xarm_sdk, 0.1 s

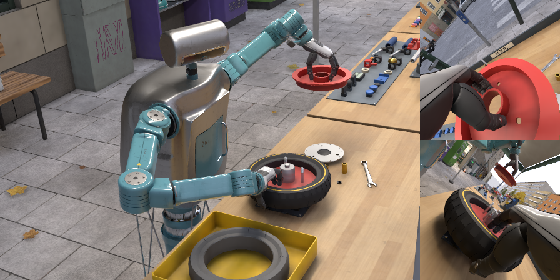R 444 -173 84, 4 42 -91, 10 90 42, 75, tips 15 2 124, 21 91 125, 4 92 125. L 441 323 282, 0 0 -100, -94 -34 0, 50, tips 15 -13 124, 22 -78 126, 4 -79 126. Base. Camera 1063 -1564 1020, -45 78 -44, 88 47 -8
right.set_servo_cartesian([444.5, -172.5, 84.2, 154.9, -0.2, 173.7])
right.set_gripper_position(663)
right.move_thumb(15.2, 1.6, 124.1)
right.move_index(21.1, 91.5, 125.5)
right.move_middle(4.1, 91.6, 125.0)
left.set_servo_cartesian([441.0, 323.3, 282.4, 179.8, 0.0, -70.0])
left.set_gripper_position(445)
left.move_thumb(15.2, -13.4, 124.4)
left.move_index(21.9, -78.5, 125.6)
left.move_middle(3.9, -78.8, 125.6)
base.move(0.0, 0.0, 0.0)

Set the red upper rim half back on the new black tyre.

right.set_servo_cartesian([443.6, -173.1, 84.2, 154.9, -0.2, 173.7])
right.set_gripper_position(661)
right.move_thumb(15.1, 2.0, 124.2)
right.move_index(21.1, 92.3, 125.7)
right.move_middle(4.1, 91.8, 125.0)
left.set_servo_cartesian([440.6, 322.8, 284.4, 179.9, 0.1, -70.0])
left.set_gripper_position(315)
left.move_thumb(17.4, -43.2, 117.4)
left.move_index(19.9, -58.5, 121.6)
left.move_middle(4.7, -67.7, 123.1)
base.move(-0.1, 0.0, 0.0)
